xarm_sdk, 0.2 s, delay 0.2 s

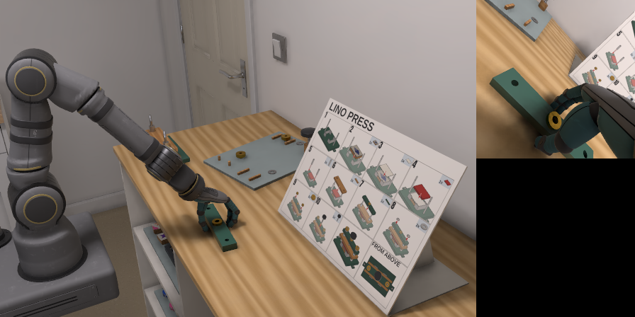R 429 -59 961, -1 -1 -100, 99 -11 0, 46, tips 13 10 104, 20 69 105, 6 69 105. Base. Camera 64 -1092 1652, 35 83 -43, 91 -42 -7
arm.set_servo_cartesian([429.0, -59.0, 961.5, -179.7, 0.4, 83.9])
arm.set_gripper_position(486)
arm.move_thumb(12.8, 10.4, 104.4)
arm.move_index(19.9, 68.7, 105.2)
arm.move_middle(5.7, 69.3, 104.9)
base.move(0.0, 0.0, 0.0)

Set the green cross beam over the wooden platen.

arm.set_servo_cartesian([429.1, -59.0, 961.3, -179.9, 0.4, 83.9])
arm.set_gripper_position(404)
arm.move_thumb(12.7, 15.1, 104.4)
arm.move_index(20.0, 64.4, 105.2)
arm.move_middle(5.8, 64.4, 104.9)
